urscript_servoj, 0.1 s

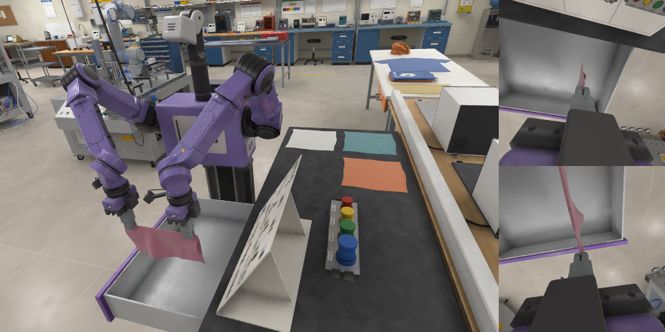R joints 140 16 34 106 -25 -63 -24, 472 -114 922, 0 0 -100, 100 -2 0, 2. L joints 143 5 30 103 -12 -58 146, 476 88 923, -1 0 -100, 100 -2 -1, 2. Torso joints 697. Base. Camera 1034 463 1502, -83 -26 -50, -26 96 -7
servoj([2.4431, 0.2810, 0.6010, 1.8520, -0.4404, -1.0922, -0.4137]) # right
rq_move(250) # right
servoj([2.4973, 0.0920, 0.5220, 1.7947, -0.2181, -1.0148, 2.5409]) # left
rq_move(249) # left
set_torso([0.697])
set_base([0.000, 0.000, 0.0000])

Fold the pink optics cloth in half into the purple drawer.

servoj([2.3170, 0.2247, 0.6070, 1.6732, -0.4329, -1.1114, -0.4612]) # right
rq_move(255) # right
servoj([2.3745, 0.0787, 0.4942, 1.6348, -0.2247, -1.0430, 2.4845]) # left
rq_move(243) # left
